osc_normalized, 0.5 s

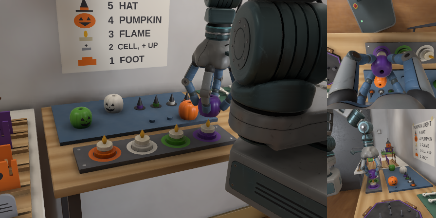R 357 -20 104, 1 0 -100, 90 43 1, 50, tips 0 -33 156, 34 0 157, 0 36 157, -35 0 157. Camera -85 557 377, 67 -63 -38, -67 -74 4

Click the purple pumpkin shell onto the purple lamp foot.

[-0.012, -0.002, -0.026, 0.000, 0.000, 0.000, 0.56, 0.000, -0.008, 0.006, 0.000, 0.000, 0.000, 0.000, 0.000, 0.000, 0.000, 0.000, 0.000]
